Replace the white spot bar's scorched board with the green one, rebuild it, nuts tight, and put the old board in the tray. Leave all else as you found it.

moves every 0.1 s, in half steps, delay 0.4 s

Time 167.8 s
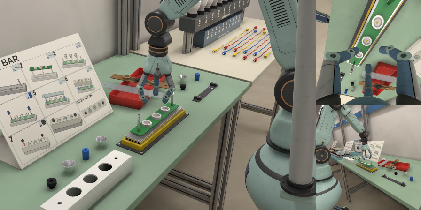C526 R505632536500600502414499550052t500467647i532518647m471517647e564513505

R539508620m498501500
R538508622
R538510622501500498500
R539510620
R539510620
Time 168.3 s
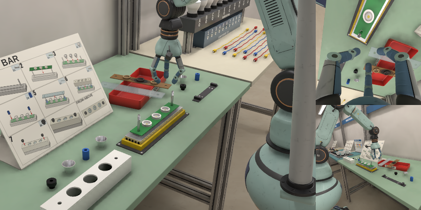C526 R514629566500600501414500551046t500469646i527516647m474515646e564516516

R539510620
R537514619500500500500
R535520615
R532538600
R524554577
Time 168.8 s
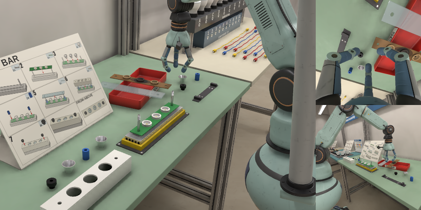C526 R524631599501600500414501551047t500469647i527516647m473516646e563526534

R513554545
R505544519
R499526504
hold
hold
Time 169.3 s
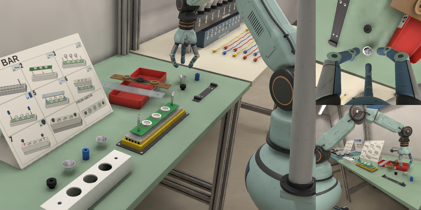C526 R533639627501600499414501551047t500469647i527516647m473516646e563542553

hold
hold
hold
R500518500
R498536499
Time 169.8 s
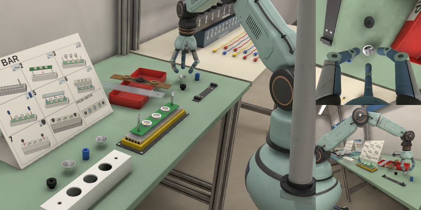C526 R534645629500600500414500551047t500469647i527516647m473516646e563546556

R498536499
R500528500
R500524500
R500520500
R500512500
hold
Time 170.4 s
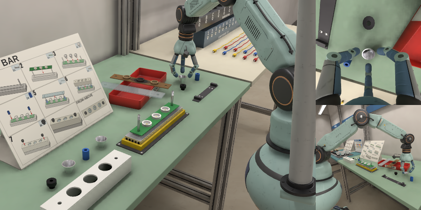C526 R533650629501600500414501551047t500469647i527516647m473516646e562549557

hold
Rt500512500i490494500m510494500
hold
Ri491494500
Rt500503499i495497498m505497499
Rt500503498i495497497m504498498
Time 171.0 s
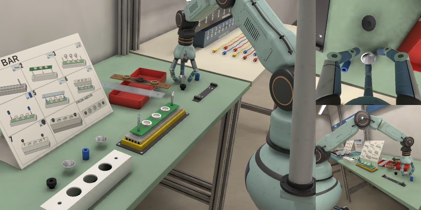C526 R534655629501600500414500551047t500469647i527516647m473516646e561550558

hold
Rt500503499i496498499
Ri497498499
hold
hold
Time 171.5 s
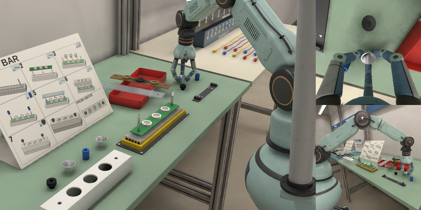C526 R534655629501600500414500551027t500479646i519511646m481511647e561550558

R500490500
R500474497
R497446485
R493428467
R484428435499500502500
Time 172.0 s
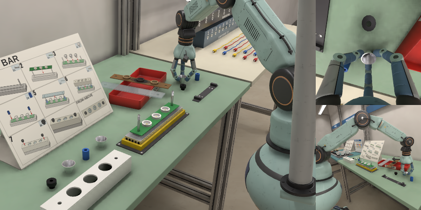C526 R534655629501600500414500551027t500479646i519511646m481511646e561550558

R478440407
R473454391
R472468385
R473476384
R471476380498498499500
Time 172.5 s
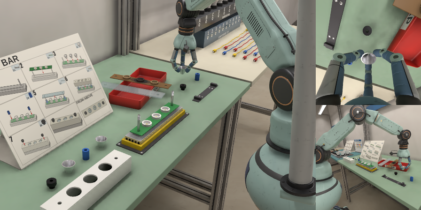C526 R532641622500600500414500551027t500479646i519511646m481511646e563539550

R471476380
R470476381
R472476383
R470478381
R470482381
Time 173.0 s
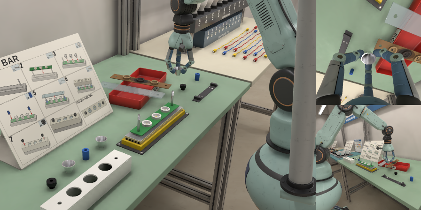C526 R525632591500600501414500551027t500479646i519511646m481511646e564522529

R472492383m502497499
R475518401
R480544421
R486558452
R494558478
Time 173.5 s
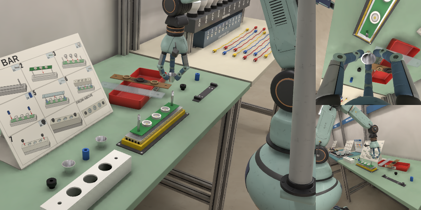C526 R517626559500600501414500550027t500479646i519511646m481511646e569513510

R499548494
R498538499499498502500m503499499
R500530500
R500526500
R500516500
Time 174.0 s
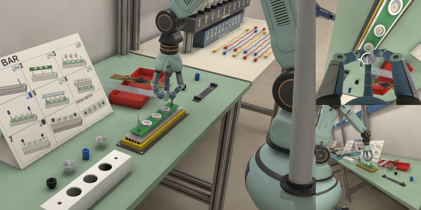C526 R513636541501600500414501550027t500479646i519511646m481510646e566513507

hold
hold
hold
Rt500501500i499499500m502499500
Rt500499500i499500500m501500500
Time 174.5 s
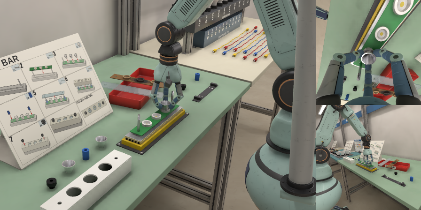C526 R513644541500600500413500550026t500479646i519511646m481510646e561516510

Rt500498500i502501500m498501500
Rt500496500i504502500m496502500
Rt500490500i509505500m491505500
Rm493504500
Rt500493500m495503500
Rm498502500
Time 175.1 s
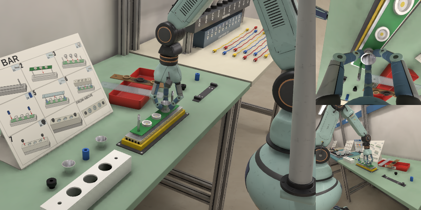C526 R513644541500600500413500550027t500479646i519511646m481511646e561516510

hold
hold
R500476500
R500452500
R500440500
R498442499
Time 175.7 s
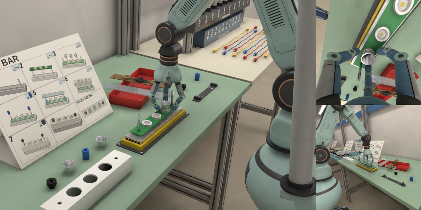C526 R513644541500600500413500550047t500468646i528516646m473516646e561516510

R484444488
R466450472
R440470447500500500500
R419492428
R408508419
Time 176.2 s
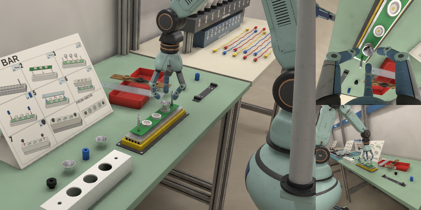C526 R513633541500600500413500550047t500468646i528516646m473516646e568512506

R406518418
R408520419
R409520418
R411526419
R413534423
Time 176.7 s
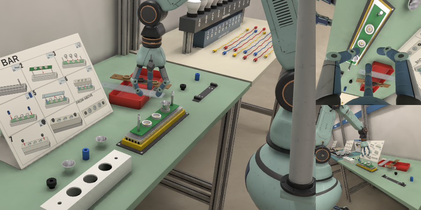C526 R496626526501600500413500550047t500468646i528516646m473516646e563513503

R424548434
R442560451
R468556473
R487544487
R497524498
